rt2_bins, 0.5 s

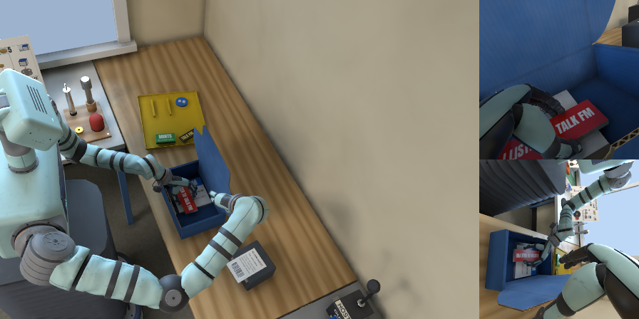R 542 -118 275, 34 33 -88, -70 72 0, 81, tips 13 -10 103, 18 89 104, 3 90 105. L 462 72 28, 13 -44 -89, -99 -14 -8, 44, tips 14 -11 104, 18 -65 105, 3 -71 105. Base. Camera 258 -706 1376, 27 54 -80, 95 -30 12

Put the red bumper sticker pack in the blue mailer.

0 128 128 128 128 128 128 0 128 128 128 128 128 128 128 128 128 128 128 129 128 128 128 56 127 135 128 128 122 128 128 123 128 128 128 128
